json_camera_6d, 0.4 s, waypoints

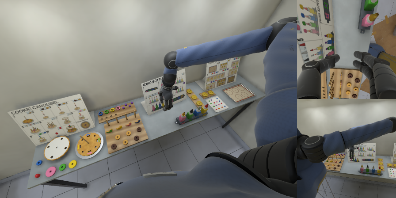R 115 41 861, -2 64 77, 38 72 -58, 40, tips 0 -32 177, 15 30 178, -15 31 178. Base. Head -15 50. Camera 884, 0 -64 -77
{"arm": {"position": [0.115, 0.041, 0.861], "rotation": [0.926, -0.280, 0.254, 0.378, 0.718, -0.585], "gripper": 0.040, "thumb": [0.000, -0.032, 0.177], "index": [0.015, 0.030, 0.178], "middle": [-0.015, 0.031, 0.178]}, "base": [0.000, 0.000, 0.000], "head": [-0.260, 0.874]}

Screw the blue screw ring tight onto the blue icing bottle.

{"arm": {"position": [-0.031, 0.050, 0.869], "rotation": [0.995, -0.057, 0.085, 0.098, 0.769, -0.631], "gripper": 0.040, "thumb": [0.000, -0.032, 0.177], "index": [0.015, 0.030, 0.178], "middle": [-0.015, 0.031, 0.178]}, "base": [0.000, 0.000, 0.000], "head": [-0.257, 0.874]}
